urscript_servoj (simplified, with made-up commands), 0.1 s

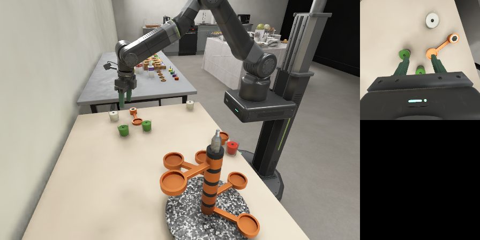R joints -11 56 59 -6 56 -143, 734 48 144, 16 -6 -99, -37 -93 0, 59. Torso joints 458. Camera 628 842 502, -16 -84 -51, -98 18 0
servoj([-0.1982, 0.9815, 1.0342, -0.1118, 0.9825, -2.5035])
rq_move(119)
set_torso([0.458])

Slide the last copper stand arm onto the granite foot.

servoj([-0.1282, 0.9933, 1.0915, -0.1216, 0.8830, -2.5684])
